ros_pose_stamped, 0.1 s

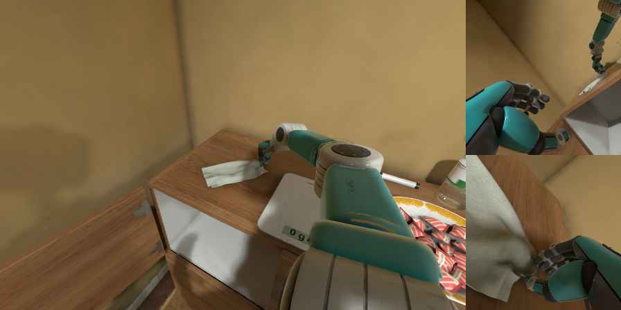R 274 -574 820, 8 -6 -99, 80 -59 10, 13, tips 10 20 82, 13 42 83, 3 43 83, -8 43 80, -18 45 72. L 290 -9 860, 8 -82 -56, -26 52 -81, 34, tips 10 -9 82, 14 -53 83, 2 -53 83, -8 -54 80, -18 -55 72. Head -60 33. Camera 98 -79 1179, 42 -72 -55, -87 -50 0
right_pose: {position: {x: 0.2742, y: -0.5740, z: 0.8197}, orientation: {x: 0.891, y: 0.451, z: 0.023, w: 0.047}}
right_gripper: {position: 0.0129}
right_thumb: {thumb_x: 0.0101, thumb_y: 0.0196, thumb_z: 0.0821}
right_index: {index_x: 0.0135, index_y: 0.0418, index_z: 0.0830}
right_middle: {middle_x: 0.0027, middle_y: 0.0429, middle_z: 0.0826}
right_ring: {ring_x: -0.0081, ring_y: 0.0427, ring_z: 0.0802}
right_little: {little_x: -0.0180, little_y: 0.0446, little_z: 0.0723}
left_pose: {position: {x: 0.2898, y: -0.0090, z: 0.8601}, orientation: {x: 0.138, y: -0.873, z: 0.468, w: 0.026}}
left_gripper: {position: 0.0343}
left_thumb: {thumb_x: 0.0096, thumb_y: -0.0089, thumb_z: 0.0819}
left_index: {index_x: 0.0140, index_y: -0.0533, index_z: 0.0826}
left_middle: {middle_x: 0.0024, middle_y: -0.0528, middle_z: 0.0828}
left_ring: {ring_x: -0.0083, ring_y: -0.0537, ring_z: 0.0803}
left_little: {little_x: -0.0183, little_y: -0.0550, little_z: 0.0723}
head: {pan: -1.046, tilt: 0.576}

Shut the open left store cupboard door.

right_pose: {position: {x: 0.2759, y: -0.5734, z: 0.8149}, orientation: {x: 0.890, y: 0.453, z: 0.022, w: 0.047}}
right_thumb: {thumb_x: 0.0100, thumb_y: 0.0191, thumb_z: 0.0821}
right_index: {index_x: 0.0135, index_y: 0.0419, index_z: 0.0830}
right_middle: {middle_x: 0.0027, middle_y: 0.0433, middle_z: 0.0826}
right_ring: {ring_x: -0.0081, ring_y: 0.0426, ring_z: 0.0803}
right_little: {little_x: -0.0179, little_y: 0.0450, little_z: 0.0723}
left_pose: {position: {x: 0.2896, y: -0.0090, z: 0.8601}, orientation: {x: 0.138, y: -0.873, z: 0.468, w: 0.026}}
left_gripper: {position: 0.0346}
left_thumb: {thumb_x: 0.0097, thumb_y: -0.0088, thumb_z: 0.0819}
left_index: {index_x: 0.0139, index_y: -0.0529, index_z: 0.0826}
left_middle: {middle_x: 0.0024, middle_y: -0.0531, middle_z: 0.0828}
left_ring: {ring_x: -0.0082, ring_y: -0.0533, ring_z: 0.0803}
left_little: {little_x: -0.0183, little_y: -0.0548, little_z: 0.0723}
